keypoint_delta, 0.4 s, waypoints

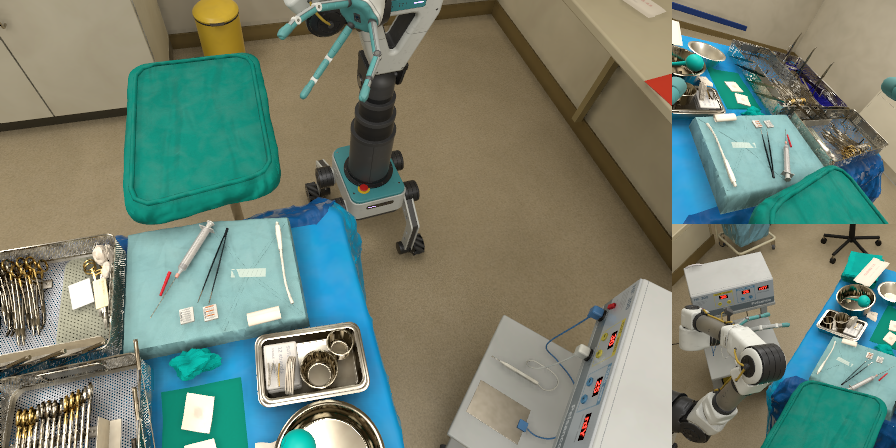R -22 521 654, -50 29 -81, -85 1 53, 175, tips 0 -96 200, 83 48 200, -83 48 200. Camera 859, 2 84 54, 100 -2 0

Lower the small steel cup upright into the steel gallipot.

R507498490485508512517503492t500513500i489494500m511494500
